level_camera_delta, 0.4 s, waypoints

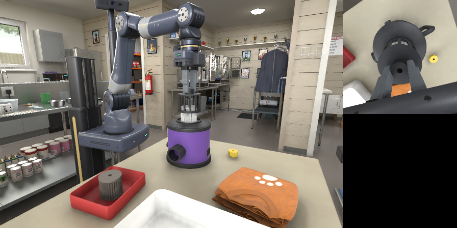R 61 47 630, -1 100 0, 69 0 72, 28. Base. Camera 299, 0 21 98, 100 1 0

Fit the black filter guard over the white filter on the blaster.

R500508500500500500472 B500500500
